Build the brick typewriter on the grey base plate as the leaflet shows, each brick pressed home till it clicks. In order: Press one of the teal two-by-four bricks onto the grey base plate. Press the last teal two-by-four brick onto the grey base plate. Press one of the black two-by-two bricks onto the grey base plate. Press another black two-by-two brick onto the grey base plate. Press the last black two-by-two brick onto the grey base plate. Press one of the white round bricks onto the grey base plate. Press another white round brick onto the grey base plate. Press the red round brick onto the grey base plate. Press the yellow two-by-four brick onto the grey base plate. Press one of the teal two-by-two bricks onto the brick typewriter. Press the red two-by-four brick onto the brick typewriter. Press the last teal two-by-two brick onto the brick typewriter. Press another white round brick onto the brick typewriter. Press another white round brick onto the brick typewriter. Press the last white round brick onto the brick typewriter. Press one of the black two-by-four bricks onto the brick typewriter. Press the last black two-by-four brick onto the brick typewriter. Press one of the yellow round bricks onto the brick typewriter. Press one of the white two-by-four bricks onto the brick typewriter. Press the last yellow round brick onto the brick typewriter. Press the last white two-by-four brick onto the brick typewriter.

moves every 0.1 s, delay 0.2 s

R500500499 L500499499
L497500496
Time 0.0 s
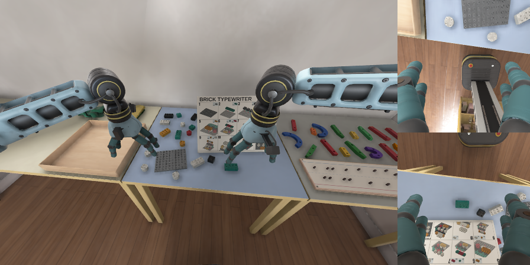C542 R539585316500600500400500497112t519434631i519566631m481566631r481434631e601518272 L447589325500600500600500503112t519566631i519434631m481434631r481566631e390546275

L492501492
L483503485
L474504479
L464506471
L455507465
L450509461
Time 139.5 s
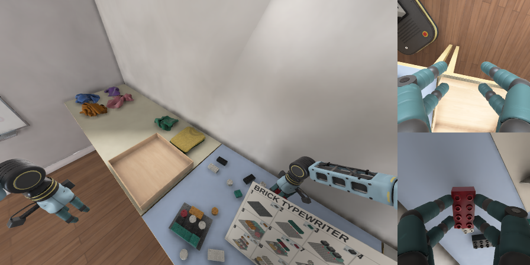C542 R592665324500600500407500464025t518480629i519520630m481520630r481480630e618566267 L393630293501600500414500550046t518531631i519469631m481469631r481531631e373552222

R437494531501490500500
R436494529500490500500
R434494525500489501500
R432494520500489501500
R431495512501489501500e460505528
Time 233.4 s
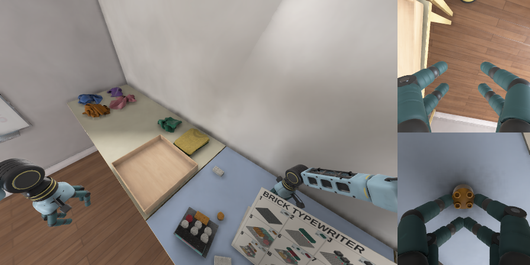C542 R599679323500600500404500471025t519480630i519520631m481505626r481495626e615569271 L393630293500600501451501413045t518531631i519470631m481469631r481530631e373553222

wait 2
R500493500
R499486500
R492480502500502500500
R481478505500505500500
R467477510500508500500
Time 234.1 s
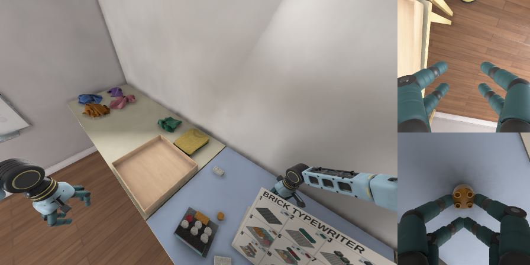C542 R599676323500600501404500472024t519480630i519520631m481505626r481495626e616568270 L393630293500600501451501413045t518531631i519470631m481469631r481530631e373553222

R454476515500511500500e489492518
R444475518500513500500e483492525
R438474520500515500500
R436473520500515501500
R435473520500516501500
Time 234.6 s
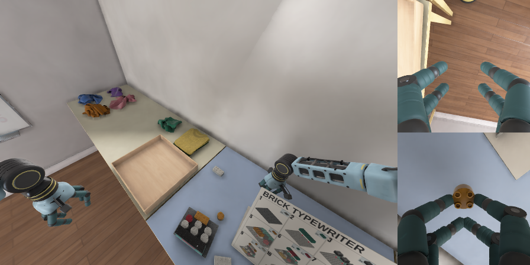C542 R581667329500600501401500487024t519480630i519520631m481505626r481495626e612565276 L393630293500600501451501413045t518531631i519470631m481469631r481530631e373553222

R433475515500516501500
R431479507500516501500e469495528
R430486495500515501500
R432492484500515501500
R435499472500516501500
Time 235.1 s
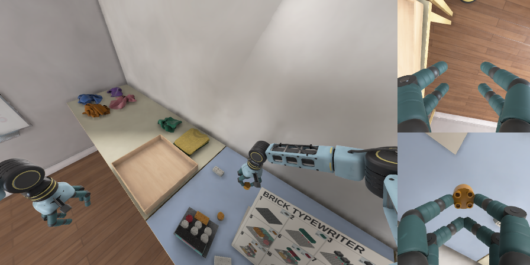C542 R551657334500600501401500511024t519480630i519520631m481505626r481495626e600563287 L393629293500600501451501413045t518531631i519470631m481469631r481530631e373553221

R437503465501516501500
R440507459501516501500
R441509456500516501500e469509514
R442508455500516501500
R442507454500516501500
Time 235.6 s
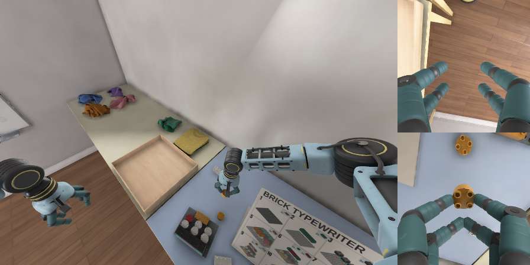C542 R527658321500600502405499531024t519480630i519520631m481505626r481495626e589566294 L393629293500600501451501413045t518531631i519470631m481469631r481530631e373553221

R442503454500516501500
R442498455500515501500
R442494456
R444492458500505501500e452508506
R448491462500502501500t500530485i500454467
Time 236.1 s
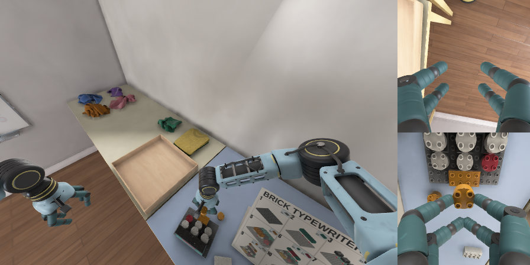C542 R501659301500600502414499550024t519480630i519520631m481505626r481495626e573571298 L393630293500600501451501413045t518531631i519470631m481469631r481530631e373553221

R455492466
R465494474
R475496481
R486497489
hold
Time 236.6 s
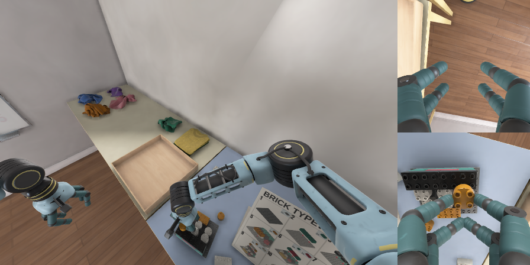C542 R486657291500600502414499551024t519480630i519520631m481505626r481495626e557574299 L394630293500600501451501413045t518531631i519470631m481469631r481530631e374553222

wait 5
R502500499
hold
hold
R502499499
hold
hold
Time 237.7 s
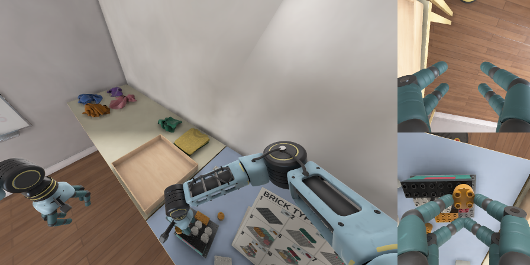C542 R484657289499600502414499551024t519480630i519520631m481505626r481495626e556574299 L394630293500600501451501413045t518531631i519470631m481469631r481530631e373553222

hold
R501504500500500501500
R501509500500500502500
R501513500
R501513500
R501511500
R501508499t500530486i500454466
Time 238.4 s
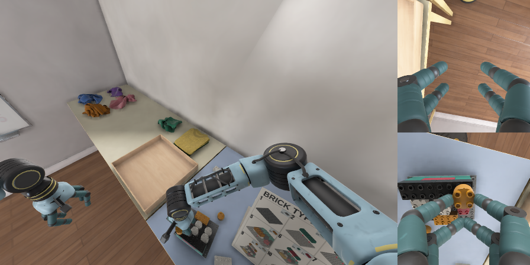C542 R484660290498600501414497551024t519480630i519520631m481505626r481495626e556576298 L394630293500600501451501413045t518531631i519470631m481469631r481530631e373553221

R501507499
R501505499
hold
hold
hold
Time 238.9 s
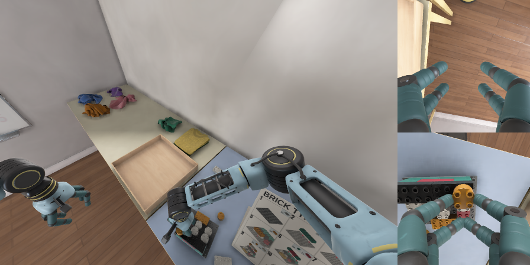C542 R484663290498600501414497551024t519480630i519520631m481505626r481495626e556577298 L394630293500600501451501413045t518531631i519470631m481469631r481530631e373553222

R501504499
R501507499
R501509499
R501510499
hold
Rt500531484i500455469
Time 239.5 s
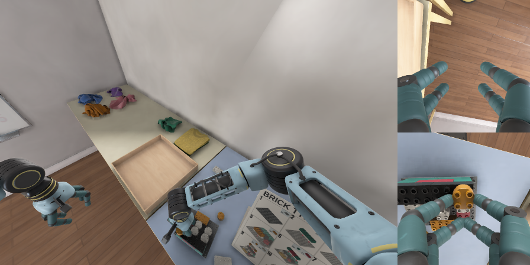C542 R484664290497600501414497551024t518480630i519520630m481505626r481495626e555578298 L393630293500600501451501413045t518531631i519470631m481469631r481530631e373553222

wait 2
R501503499t500517494i500474489m500484490r500517490
R501499499t500500501i500499500m500499500r500499500
R501498499t500498500i500502500m500502500r500498500
R501496499t500496500i500504500m500504500r500496500
R501491499t500491500i500508500m500515502r500485502
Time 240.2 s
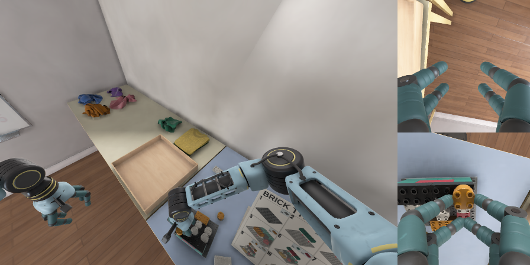C542 R484664290497600501414497551027t518479630i519522631m481506627r481494627e556578298 L393630293500600501451501413045t518531631i519470631m481469631r481530631e373553222

R502484500501499500500t500497500i500502500m500511502r500490502e501490503
R505479502500497500500t500493501i500506500m500518503r500483503e505484505
R510478507500493500500t500497501m500514503r500487503
R520485514500489500500m500512502r500488502
R530495522500486499500
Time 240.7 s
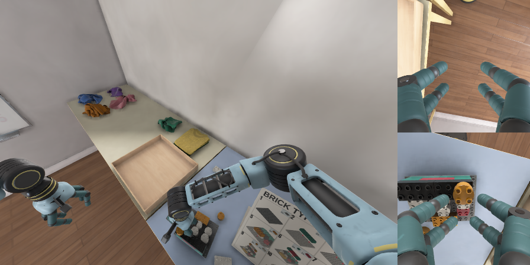C542 R485659290497600501413497550040t518471630i519528631m481521629r481479629e557574299 L394630293500600501451501413045t518531631i519470631m481469631r481530631e373553222

R540504530500483499500m500504501
R547509536500480499500r500498500
R551512539500478499500
R554513540500477499500m500501500
R554513540500476499500e533492494
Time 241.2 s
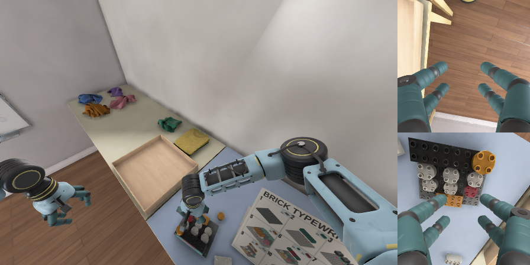C542 R498658301498600501404498529045t518469631i519530631m481530631r481470631e571570299 L394630293501600501451501413045t518531631i519470631m481469631r481530631e373553221

R554513541501476499500r500499500e528492494
R554512541501477499500
R554513541500477499500
R553512540500477499500
R552512539500477499500
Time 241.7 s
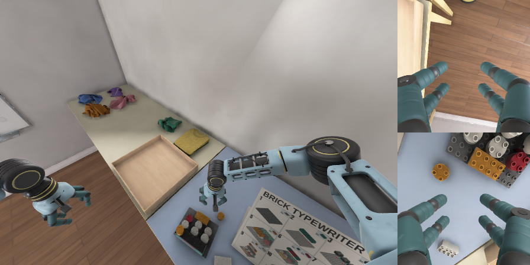C542 R520664318499600500400499497045t518469631i519530631m481531631r481469631e583568296 L393630293501600501451501413045t518531631i519470631m481469631r481530631e373553221

R547511535501479499500
R540509530501482499500
R531507522501487499500
R522505516500491499500
R513503508
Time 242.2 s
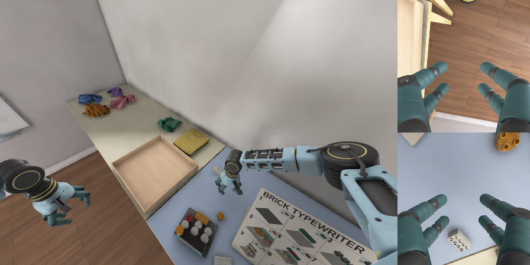C542 R540669333500600500406499466045t518469631i519530631m481531631r481469631e588569293 L393630293500600501451501413045t518531631i519470631m481469631r481530631e373553221

R506501504500497500500
hold
hold
R501499499
hold
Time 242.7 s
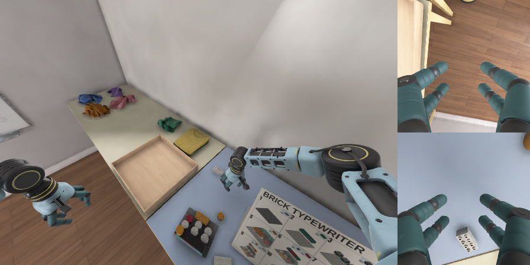C542 R543669336500600499408500462045t518469631i519530631m481531631r481469631e589570293 L393630293500600501451501413045t518531631i519470631m481469631r481530631e373553221

B502504505
B507515519
B512529535
B515536544
B513533539
B509520524
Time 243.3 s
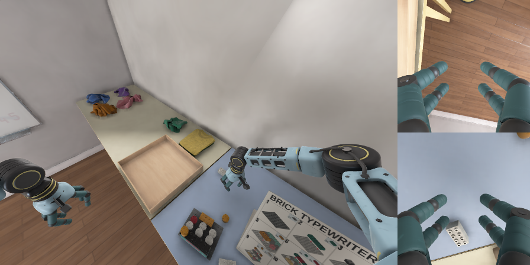C542 R542670336499600499408499462045t518469631i519530631m481531631r481469631e582570296 L392629293500600501451501413045t518531631i519470631m481469631r481530631e368553221

hold
hold
hold
hold
hold
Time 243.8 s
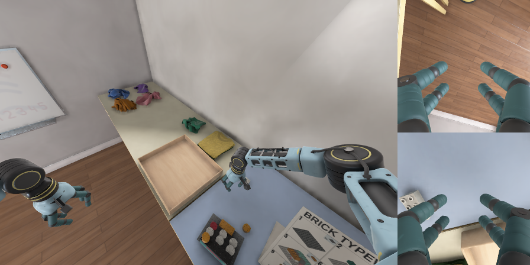C542 R543669336499600500408499462045t518469631i519530631m481531631r481469631e588570293 L393629293500600501451501413045t518531631i519470631m481469631r481530631e371553222

hold
hold
hold
hold
hold
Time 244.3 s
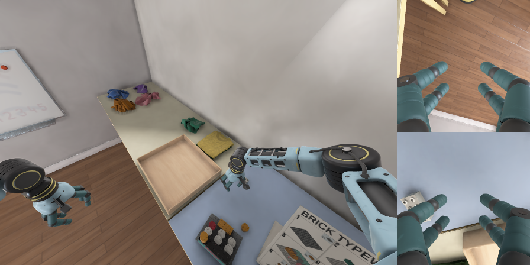C542 R543669336500600499408500462045t518469631i519530631m481531631r481469631e590570293 L394630293501600501451501413045t518531631i519470631m481469631r481530631e374553221

hold
hold
R501499500
R508499504500497500500
R517498511500494500500
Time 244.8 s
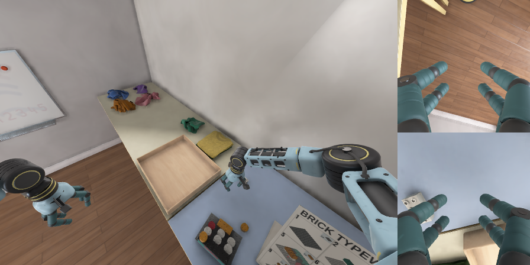C542 R543669336500600499408500462045t518469631i519530631m481531631r481469631e589570293 L393630293501600501451501413045t518531631i519470631m481469631r481530631e373553221

R528497520500490500500
R536496526501487500500
R540496530501486500500
R539497529501486500500
R532504523501487500500
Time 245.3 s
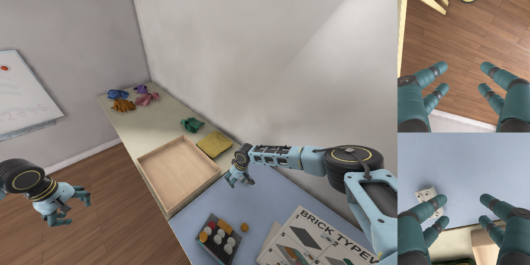C542 R552668343500600499413500451045t518469631i519530631m481531631r481469631e591571292 L393630293500600501451501413045t518531631i519470631m481469631r481530631e373553221

R523511516501488500500
R513517508501490500500
R507518503500493500500
R503513501
R501507500501498499500
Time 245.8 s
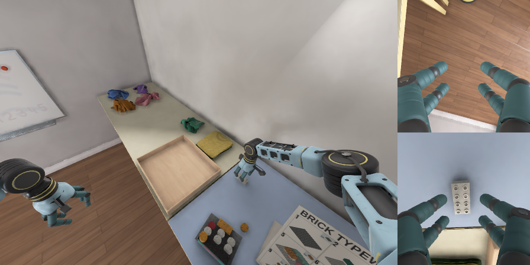C542 R562673351499600499423499437045t518469631i519530631m481531631r481469631e588575292 L393630293500600501451501413045t518531631i519470631m481469631r481530631e373553221

hold
hold
R501499499500500500500
hold
hold
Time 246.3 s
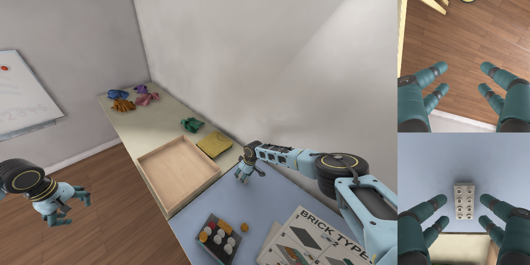C542 R562674351500600500424500435045t518469631i519530631m481531631r481469631e587577292 L393630293500600501451501413045t518531631i519470631m481469631r481530631e373553221

hold
R499507498
R498513497t500504500i500497500m500496500r500504500
R498516497t500508498i500489498m500489498r500511498
R500513499t500503500i500497500m500496500r500503500
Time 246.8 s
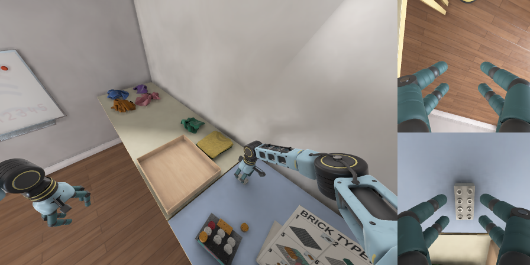C542 R562677351500600500424500435043t518471631i519529631m481530631r481470631e586578292 L393630293500600501451501413045t518531631i519470631m481469631r481530631e373553221

R501508499t500509498i500486497m500486497r500513497
Rt500498501i500503501m500502501r500497501
Rm500503501r500497501
Rt500503500i500495500m500494500r500505500
R501501499t500518494i500474490m500473490r500526491
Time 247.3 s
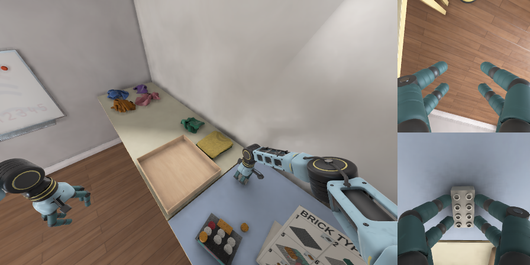C542 R562680351500600500424500435035t518474631i519525631m481525631r481475630e584580292 L393630293500600501451501413045t518531631i519470631m481469631r481530631e373553221

Rt500530487i500458477m500458477r500542478
Rt500503499i500495499m500493498r500506499
Rt500515496i500477491m500476490r500524491
Rt500526489i500462478m500461477r500539478
Rt500531485i500457472m500456471r500544471
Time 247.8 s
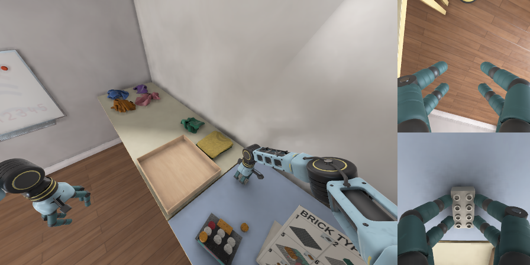C542 R562680351500600500424500435025t518479630i519520630m481520630r481480630e584581292 L393630293500600501451501413045t518531631i519470631m481469631r481530631e373553221

R500500499m500456470
hold
Ri500457471
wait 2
R501494499e501494502
R501488499
R501479499500499500500
R500474499500498500500
R501475499
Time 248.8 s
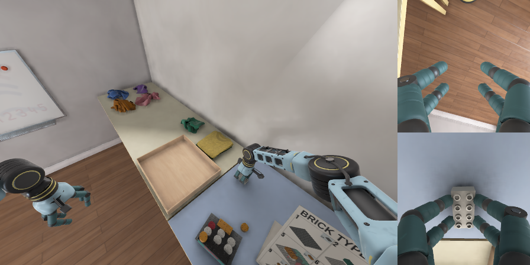C542 R562676351500600500424500435025t518479630i519520630m481520630r481480630e585578292 L393630293500600501451501413045t518531631i519470631m481469631r481530631e373553221

R501479498500498500500
R501487499
R500493499
hold
hold
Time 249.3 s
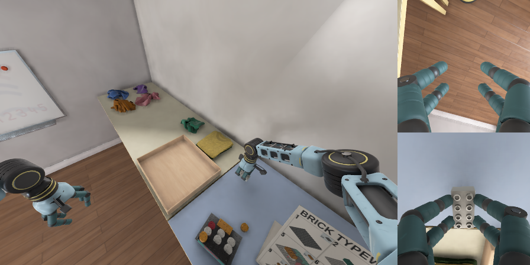C542 R562670351500600500426500433025t518479630i519520630m481520630r481480630e589573292 L393630293500600501451501413045t518531631i519470631m481469631r481530631e373553221

hold
B497502500
B488507500
B476515500
B464523500
R498496495501500500500 B455530500
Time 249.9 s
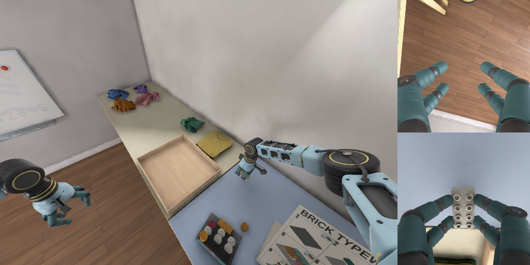C543 R561670349500600499426499433025t518479630i519520630m481520630r481480630e588573289 L393630291500600500451500413045t518531631i519470631m481469631r481530631e372553218

R497497496 B449533500
B448534500
B451532500
B457528500
R502501501 B465522500
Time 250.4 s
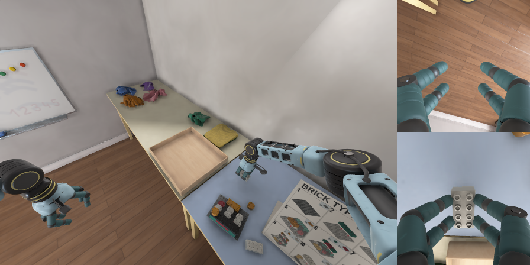C542 R562669351500600500426500433025t518479630i519520630m481520630r481480630e590573293 L393630293501600501451501413045t518531631i519470631m481469631r481530631e374553222

B476515500
B489507500
hold
hold
hold
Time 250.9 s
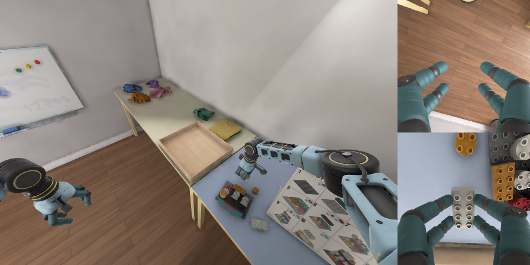C542 R563669351500600501426500433025t518479630i519520630m481520630r481480630e590574293 L394630293501600501451501413045t518531631i519470631m481469631r481530631e374553223

hold
hold
hold
hold
hold
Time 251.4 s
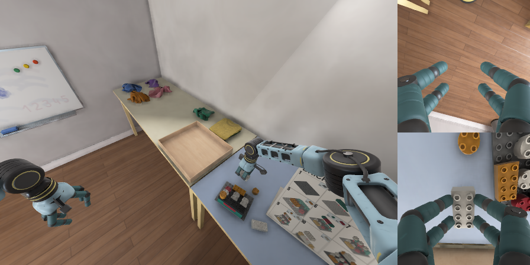C542 R562669351500600500426500433025t518479630i519520630m481520630r481480630e590573292 L393630293500600501451501413045t518531631i519470631m481469631r481530631e373553221

hold
hold
hold
R497495493
R493490487
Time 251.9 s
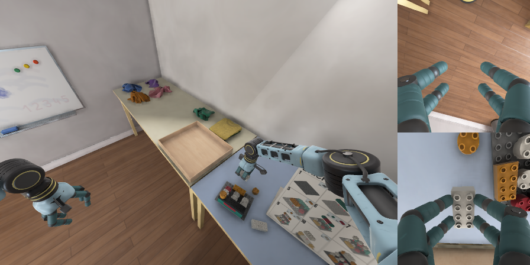C542 R562670351500600500426500433025t518479630i519520630m481520630r481480630e590573292 L393630293500600501451501413045t518531631i519470631m481469631r481530631e373553221

R487483477500498500500
R482477467500496500500t501529486r500543471
R476470457499493500500
R471466450499492501500
R468469446499491501500e518478491
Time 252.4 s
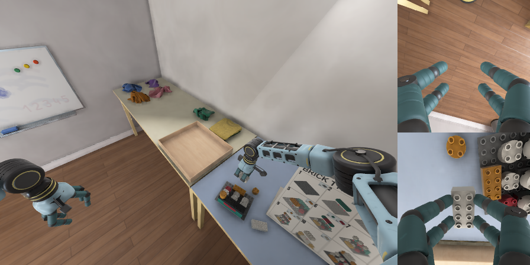C542 R557664343500600501427501431025t519479630i519520630m481520630r481480630e596567289 L393630293500600501451501413045t518531631i519470631m481469631r481530631e373553221

R468477444499491501500
R470491446499492500500
R473501451498493500500
R479507461
R485507472499497501500
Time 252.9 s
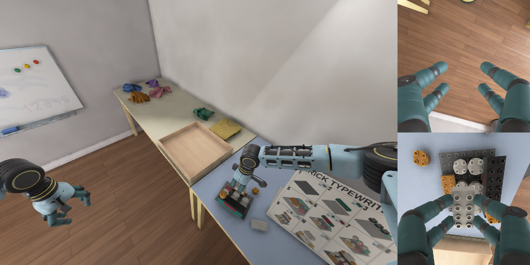C542 R544655321500600500436500423025t519479630i519520630m481520630r481479630e602562287 L393630293501600501451501413045t518531631i519470631m481469631r481530631e373553222

R492505483
R496502491
hold
hold
hold
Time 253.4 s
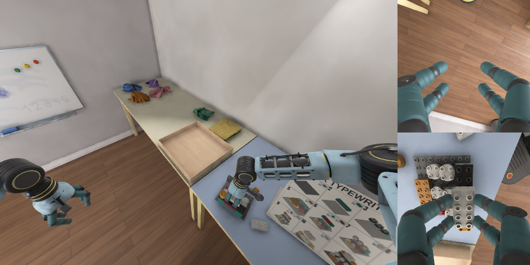C542 R540657313499600500438499421025t519479630i519520630m481520630r481479630e601563287 L393630293500600501451501413045t518531631i519470631m481469631r481530631e373553221

hold
R501504500
R500509500500499499500
R500513500
R500514500
R499511501
